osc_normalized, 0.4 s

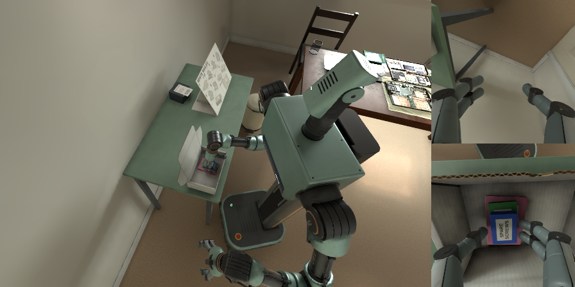R 322 -223 849, 8 0 -100, 44 90 4, 52, tips 0 -35 145, 12 34 146, -12 34 147. L 427 252 993, 42 -22 -88, 15 97 -17, 66, tips 0 42 146, 12 -41 147, -12 -41 146. Base. Camera 431 304 1906, -13 -52 -84, -98 18 5

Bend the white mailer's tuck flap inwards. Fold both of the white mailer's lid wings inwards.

[-0.021, 0.010, 0.238, 0.036, -0.016, 0.000, 0.17, 0.000, 0.000, 0.000, 0.000, 0.000, 0.000, 0.000, 0.000, 0.000, 0.000, 0.000, 0.000, 0.000, 0.000, 0.000, -0.05, 0.000, 0.000, 0.000, 0.000, 0.000, 0.000, 0.000, 0.000, 0.000, 0.000, 0.000, 0.000]
